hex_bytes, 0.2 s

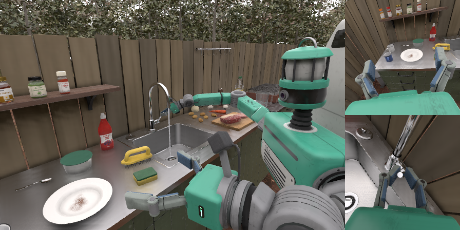R -88 418 1335, -88 46 13, 3 -22 98, 13. L -34 203 292, -80 7 59, 59 -5 81, 116. Base. Camera 1448, -1 31 95, 100 3 0

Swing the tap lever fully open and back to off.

8288278128107C7831FFF800800800800800800000800800800
